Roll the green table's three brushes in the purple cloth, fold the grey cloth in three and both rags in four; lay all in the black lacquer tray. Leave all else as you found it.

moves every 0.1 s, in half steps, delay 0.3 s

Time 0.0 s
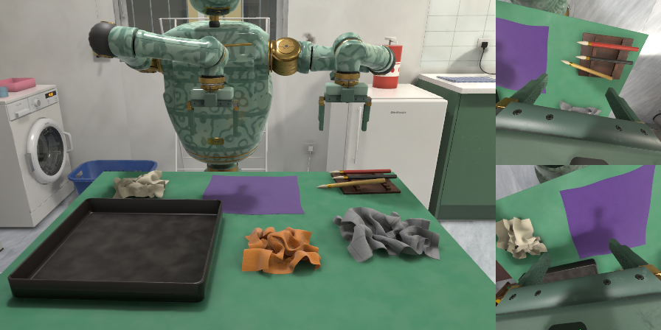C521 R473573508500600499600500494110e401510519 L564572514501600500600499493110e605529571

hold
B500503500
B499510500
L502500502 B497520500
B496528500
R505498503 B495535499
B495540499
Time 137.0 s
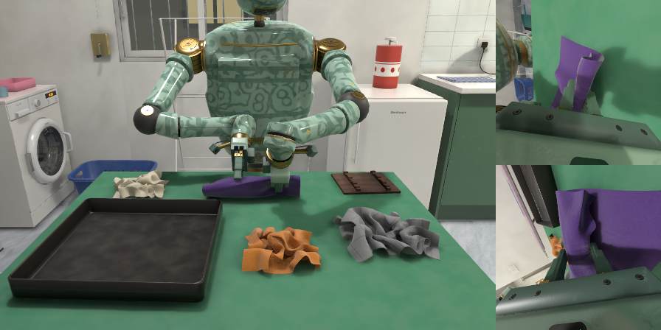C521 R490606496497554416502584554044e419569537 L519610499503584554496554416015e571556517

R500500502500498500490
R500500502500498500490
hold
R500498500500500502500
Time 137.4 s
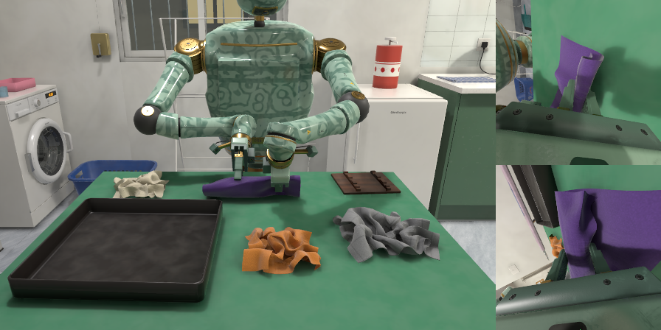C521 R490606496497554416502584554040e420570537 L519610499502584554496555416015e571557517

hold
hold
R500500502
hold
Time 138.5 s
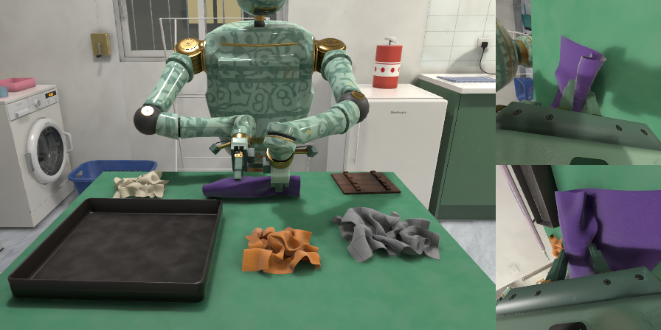C521 R489606496497554416502584554040e419570537 L519610499502584554497554416015e571557517

R502498514 L500496512
R502498514 L500496512
R501498516 L500496514
R501498516 L500496514
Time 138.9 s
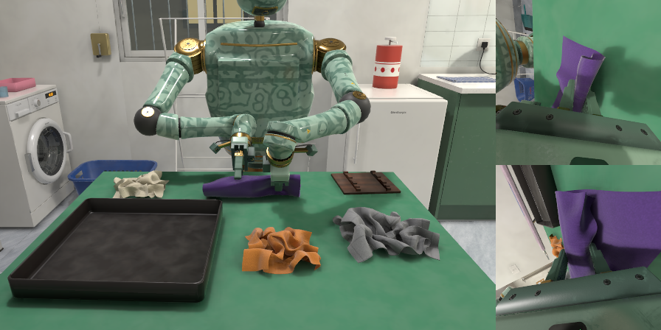C521 R490606497497554416502584554040e420571538 L519610501503584554496554416015e572557517

R502498514 L500496512
R502500514 L500498512
R500502514 L500500512
R500504514 L500502512
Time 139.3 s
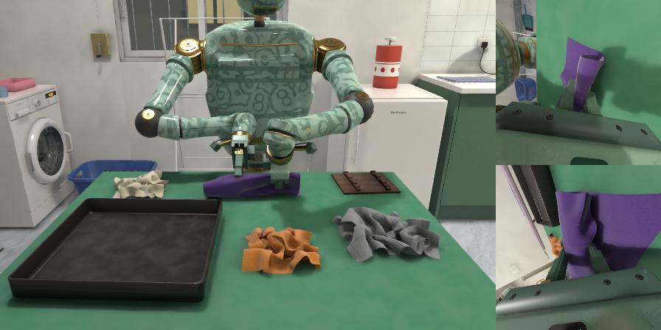C521 R490605500497554416503584554040e420572539 L519609503502584554496554416015e574557517

R502506514e502502502 L500504512
R502506514 L500504510
R502506512 L500504510e503514506
R502506510 L500504510e503514506
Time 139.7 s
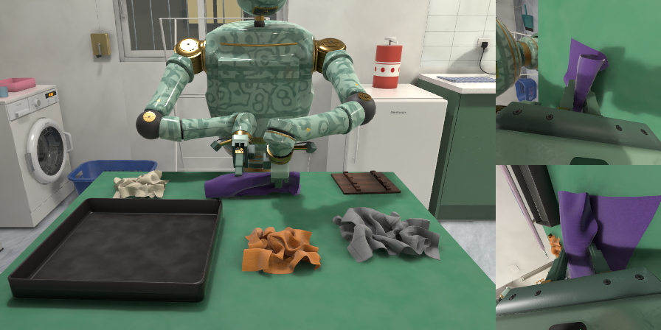C521 R490606503497554416503584554040e420574540 L519610506502584554496554416015e576558518

R501504508 L499502506
R501500506 L498500502
R501500504
hold
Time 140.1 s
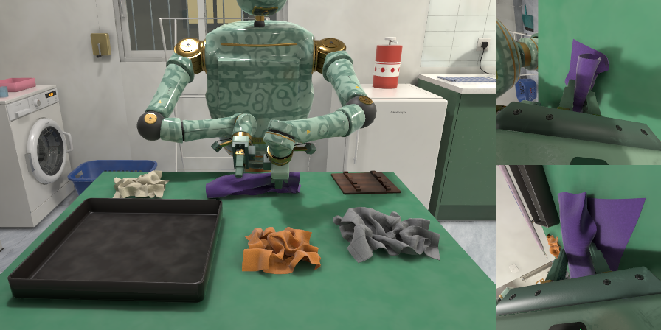C521 R490608505497554416502584554040e420576541 L519611508503584554496554416015e577560519

L498498500500498500500
hold
L498498500500498500510
L500498500500498500503
L500498500500500500514
hold
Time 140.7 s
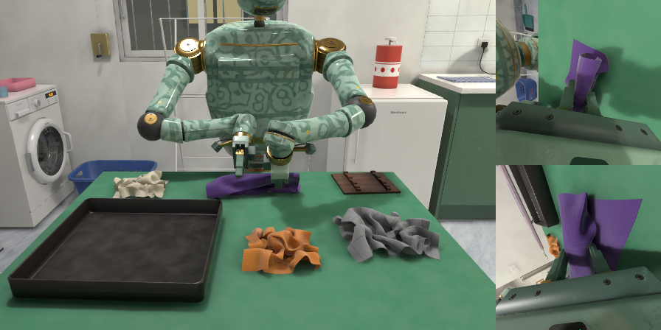C521 R490608505496554416502584554040e420576542 L519612508502584554496554416015e577560519

hold
hold
L500498500500500500503
L499490494
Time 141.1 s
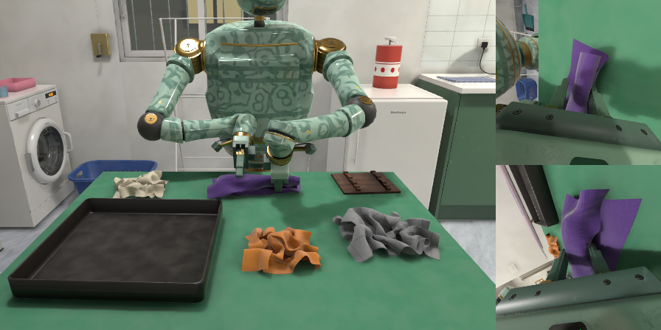C521 R490608505497554416502584554039e420576541 L519611508502584555496555416036e577560519

L500478486500500500503
L500466478
L499460472500500500503
L499458474
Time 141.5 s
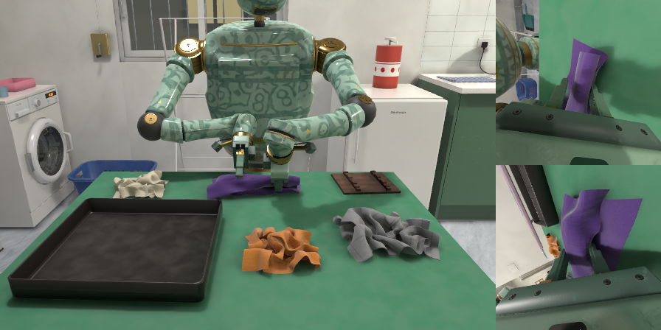C521 R490608505497554416502584554039e420576541 L519610507502584555496555416042e577560519

L499462482498500500504
L501472492494500499500
L500480500490500500503
L501482504484500501500
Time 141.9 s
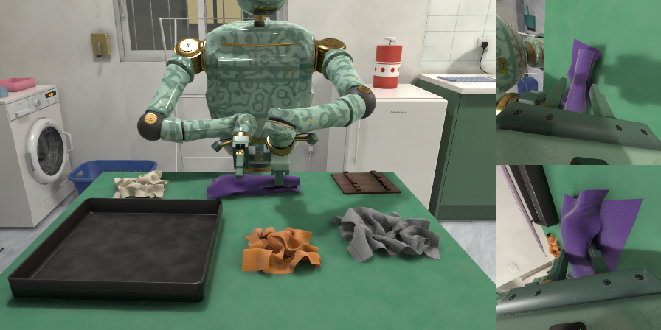C521 R490608505497554416502584554039e420576541 L519601502502584554496554416049e575553516

L501482504478500502504
L499484504472500501500
L499486506470500501504
L501488506470500501500
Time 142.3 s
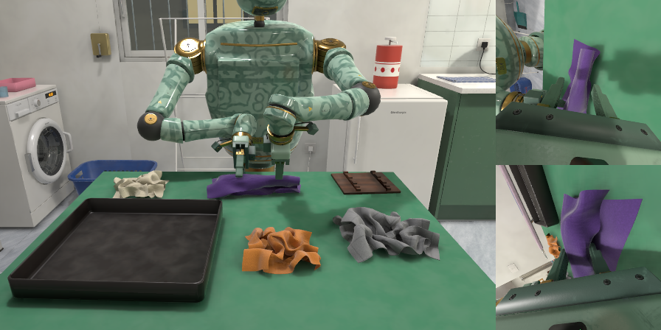C521 R490608505497554416502584554039e420576541 L519597501502589546496546411056e578550515

L501490506472500501504e520508509
L501492506478500502500
L499494504484500501500
L500498502492500499500
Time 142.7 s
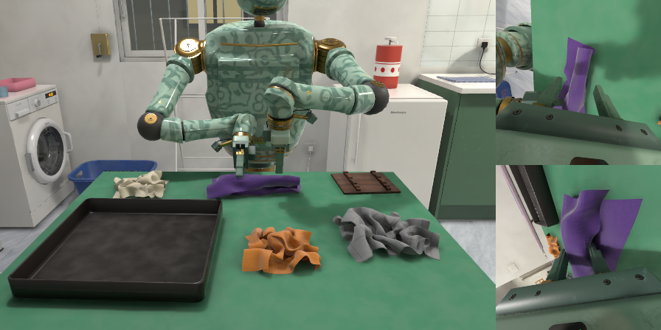C521 R490608505497554416502584554039e420576541 L519594502501597524496524403064e584549516

L500498500
L500498500500500500500
hold
hold
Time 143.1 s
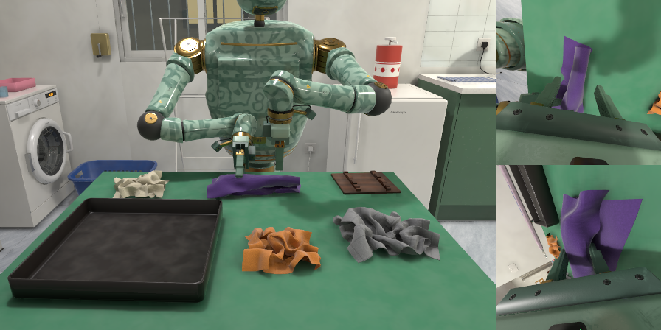C521 R490608505497554416502584554039e420575541 L519593503500599514496514401064e586550517

R500500500508500499500
R500502500514500500500
R500500500520500499500
R500500500524500500500
R500502500526500499500
R500504500528500499500e498484486
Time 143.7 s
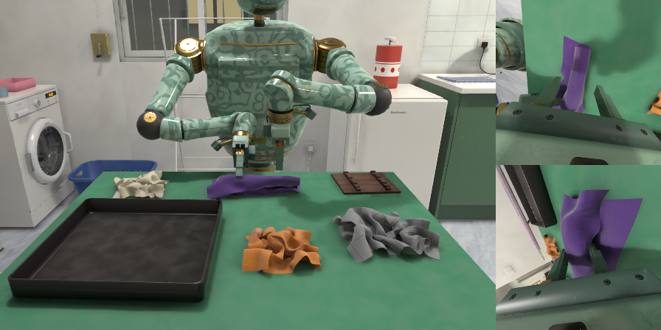C521 R490608505497559419502581559039e420575541 L519593503500599514496514401064e586550517

R498504500532500498500
R498502500532502498500
R500502500530502499500
R500502500528500499500
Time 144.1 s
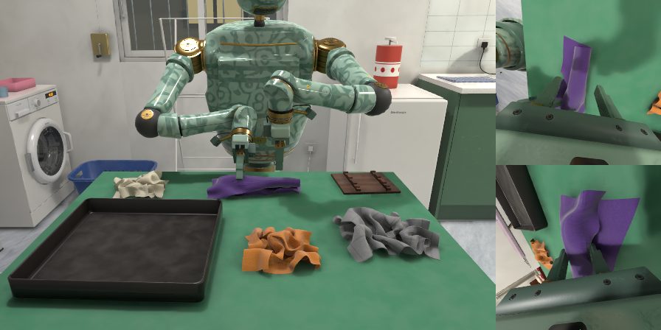C521 R490609505497574432502568574039e419572539 L519593503500599514496514401064e586550517

R500502502528500499500
R500504502526500499500
R500504502528500499500
R500504502528500499500
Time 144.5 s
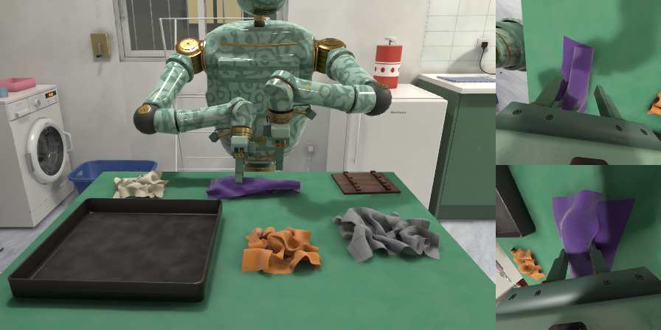C521 R490610505498588452503548587039e419569537 L519593503500599514496514401064e586550517

R500504502526500497500
R501504504524500498500
R499504504522502500500
R499506504520502500500
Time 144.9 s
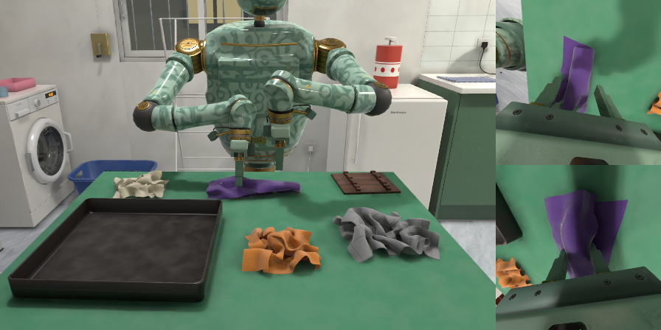C521 R490611505498596471503529596039e420566534 L519593503500599514496514401064e586550517

R501506504516500499500
R501506504512500498500
R499508506510500500500
R499510506509500503500
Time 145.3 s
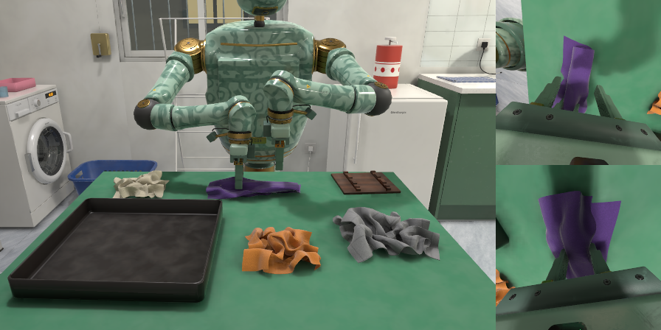C521 R490612506499599489504511599039e421564533 L519593503500599514496514401064e586550517

R501508504508500501500
R501506504506500501500
hold
hold
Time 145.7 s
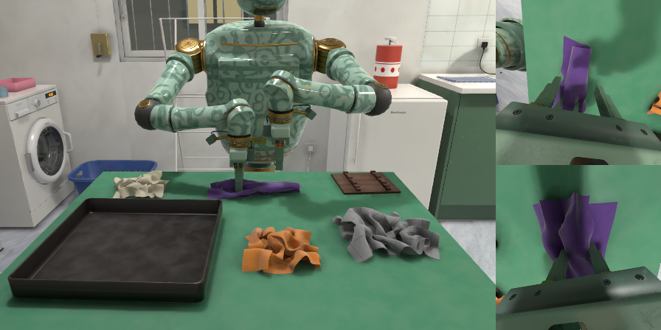C521 R490614507500600497504503600039e422565533 L519593503500599514496514401064e586550517

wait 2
L500502502498500500503
L501512506494500501500
L503526508490500500503
L504538511488500500500
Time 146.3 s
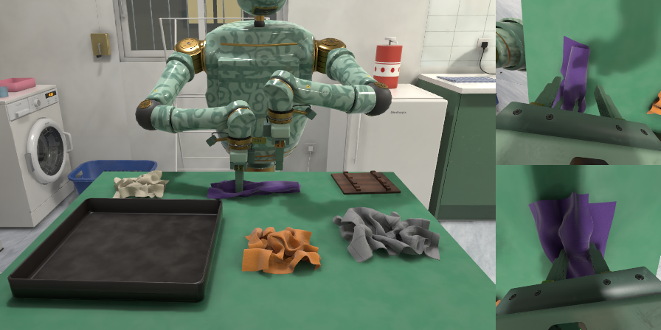C521 R490615507500600500504500600039e423565533 L519593503500599514496514401064e586550517

L504544511486500500503
L504544510488500500500
L503544508490500500500
L503544504e502540522
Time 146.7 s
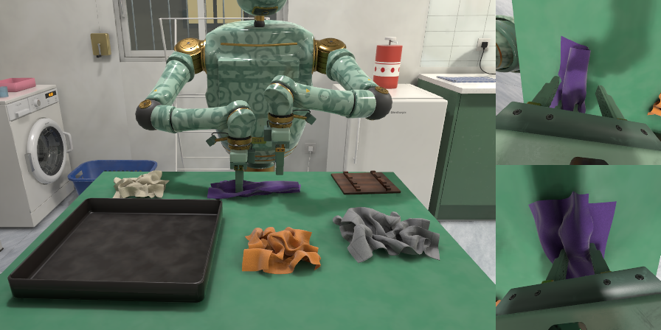C521 R490615507500600500504500600039e423565533 L519599504500600507496507400069e588555519

L500542502
L498534500
L500526498
L501514494
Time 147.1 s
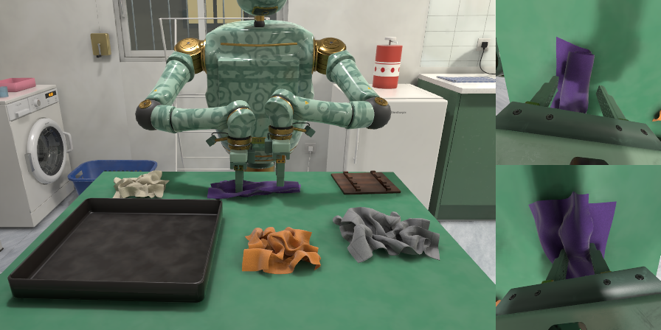C521 R490615507500600500504500600039e423565533 L520609506500600500496500400072e589563523

L500502490
L498498490
L498498490
hold
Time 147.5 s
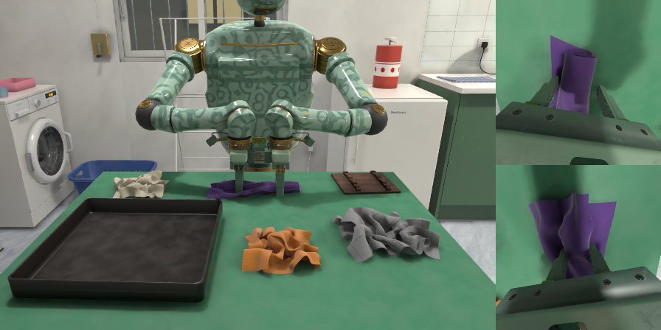C521 R490615507500600500504500600039e423565533 L520615505500600500496500400072e588567526

hold
hold
R500496498 L499496496
R499494494 L501494492
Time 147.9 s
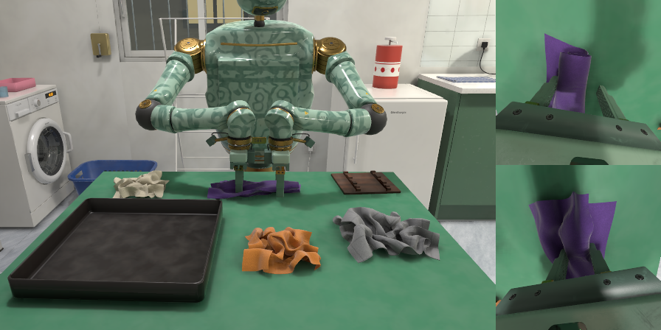C521 R490615507500600500504500600039e423565533 L520615503500600500496500400073e587567525

R498492490 L500492488
R498492488 L498492486
R500496486 L498494486
R499498484 L499498484
R499498482 L501500482
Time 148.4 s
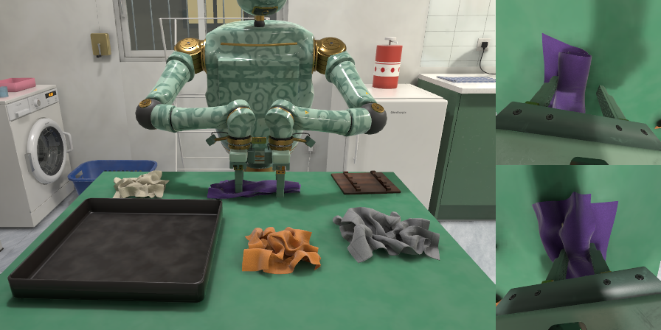C521 R490614506500600500504500600039e423564532 L520614501500600500496500400073e587566525

R499498480 L500500478
R500500478 L498498476
R500500476 L498498476
R500498476 L497498474
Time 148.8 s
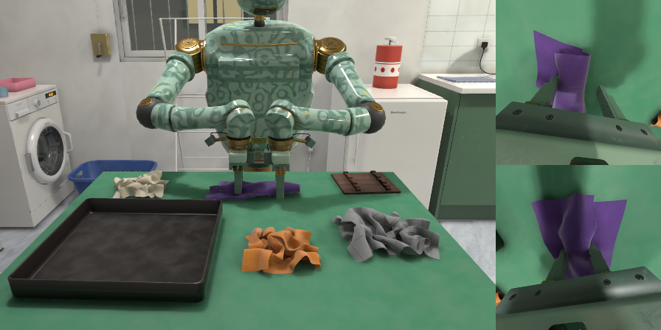C521 R490613502499600500504500600039e424563531 L519613498500600500496500400072e586566524

R497498474 L497498474
R497498474 L499500474
R499498474 L499500474
R499500474 L499498474e486504498
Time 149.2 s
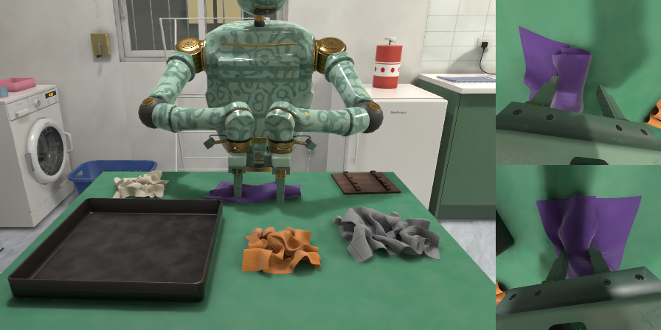C521 R490613496499600500504500600039e426563530 L519613492500600500496500400073e583565523

R497500474 L497498474
R498498476 L498500476
R500498480 L498498478
R501500482 L499498480
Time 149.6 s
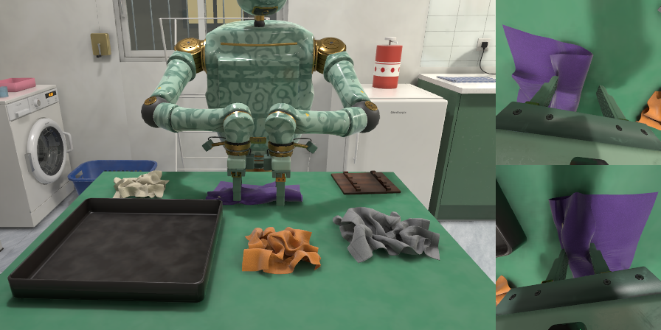C521 R489613490499600500504500600039e428562529 L519613486500600500496500400072e580565522

R499500484 L499498482
R500500486 L500500486
R500498490 L500500490
hold
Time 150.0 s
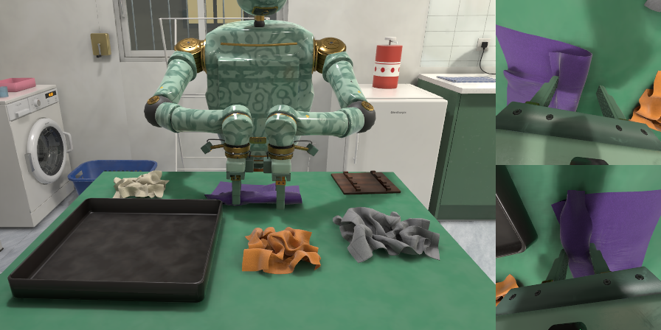C521 R489613485499600500504500600039e431561528 L518613481500600500496501400072e577564521

L500498498
hold
hold
hold
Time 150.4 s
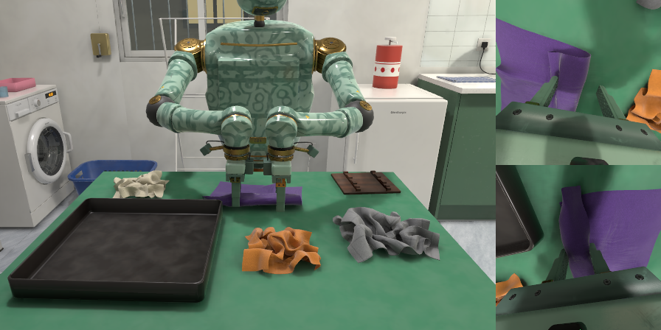C521 R489613483499600500504500600039e432561528 L518613478500600500496500400072e576564521

L501494504500500500503
L503488506500500500507
L503486508
L504488510
L505492517
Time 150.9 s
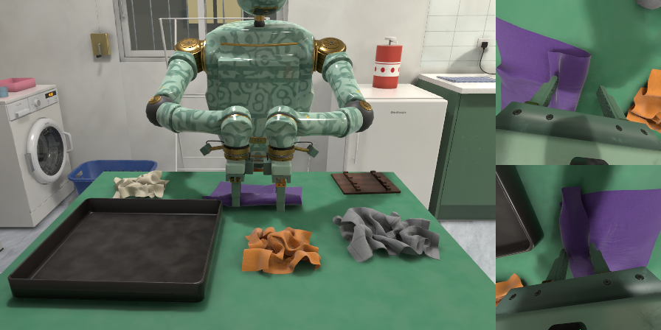C521 R489613483499600500504500600039e432561528 L518613479500600500496500400076e576564521

L506498525500500500504
L506502525
L504502522
L500506514
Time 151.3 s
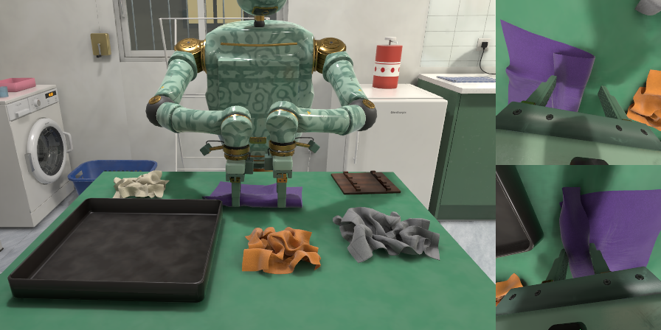C521 R489613483499600500504500600039e432561528 L519610481500600500496500400080e579563521

L501512506
L500516502
L500516500
L500514500
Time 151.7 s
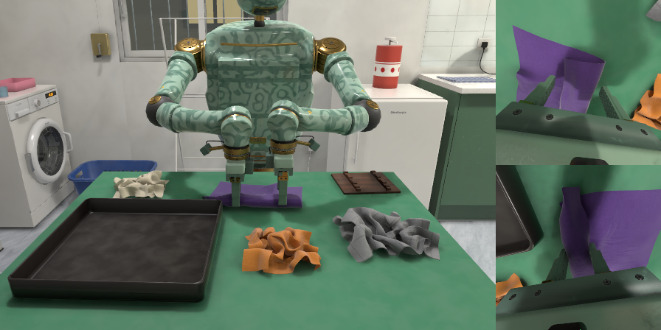C521 R489613483499600500504500600039e432561528 L520611485500600500496500400084e581564522

L500510500
L500506500
hold
hold
